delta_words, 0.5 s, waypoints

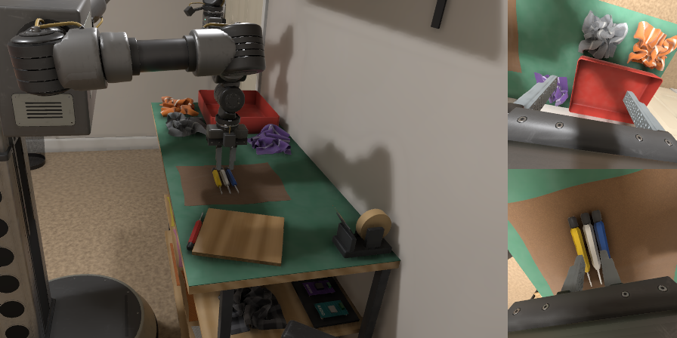R -38 556 1140, 0 100 0, 97 0 24, 26. L -125 312 1538, 0 100 0, -27 0 96, 110. Base. Camera 608, 4 44 90, 100 -8 0

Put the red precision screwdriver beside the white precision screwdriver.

R left 9 up 34 near 13 open 18 L left 1 B500500500
